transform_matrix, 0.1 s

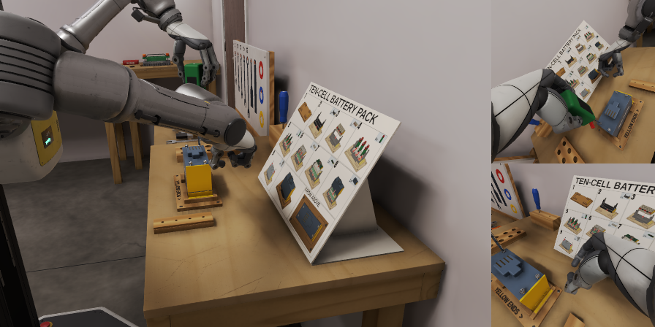R 544 -200 117, -13 49 -86, 97 26 0, 5, tips 17 35 122, 18 66 124, 7 46 80, -11 43 71. L 499 -9 282, 1 -1 -100, -87 50 -1, 36, tips 14 -24 133, 25 -76 135, 6 -76 135, -11 -71 131. Base. Camera 419 -1038 448, 18 91 -36, 98 -21 -2
right matrix: -0.221 0.966 -0.131 0.544 0.836 0.257 0.485 -0.200 0.503 -0.002 -0.864 0.117; gripper: 0.005; thumb: 0.017 0.035 0.122; index: 0.018 0.066 0.124; middle: 0.007 0.046 0.080; ring: -0.011 0.043 0.071
left matrix: -0.498 -0.867 0.008 0.499 -0.867 0.498 -0.006 -0.009 0.001 -0.010 -1.000 0.282; gripper: 0.036; thumb: 0.014 -0.024 0.133; index: 0.025 -0.076 0.135; middle: 0.006 -0.076 0.135; ring: -0.011 -0.071 0.131
base: 0.000 0.000 0.000

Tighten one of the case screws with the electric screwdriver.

right matrix: -0.221 0.966 -0.132 0.545 0.835 0.257 0.486 -0.201 0.503 -0.003 -0.864 0.116; middle: 0.007 0.047 0.080
left matrix: -0.498 -0.867 0.004 0.499 -0.867 0.498 -0.004 -0.008 0.001 -0.005 -1.000 0.276; gripper: 0.021; thumb: 0.016 -0.056 0.123; index: 0.023 -0.056 0.130; middle: 0.006 -0.066 0.132; ring: -0.011 -0.069 0.131
